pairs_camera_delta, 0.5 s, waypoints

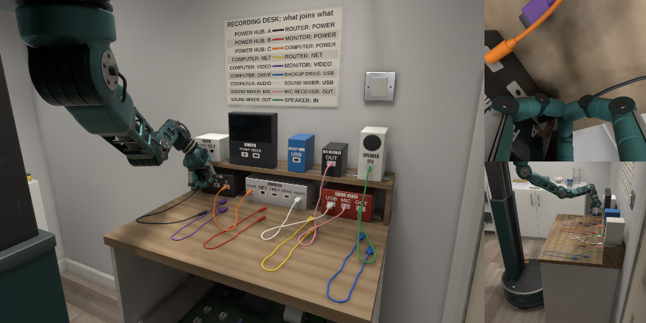R -152 98 1171, 10 91 39, -99 11 0, 0, tips 0 -9 138, 4 3 133, -9 5 138. Base. Camera 430, -2 -97 -26

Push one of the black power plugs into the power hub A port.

position x=+1 y=-2 z=+1 rotation rx=+0.5 ry=+0.1 rz=-0.1 thumb thumb_x=+0 thumb_y=+5 thumb_z=-4 index index_x=-1 index_y=-1 index_z=+1 middle middle_x=+7 middle_y=-4 middle_z=-5 | base forward=+0 left=+0 turn_left=+0.0
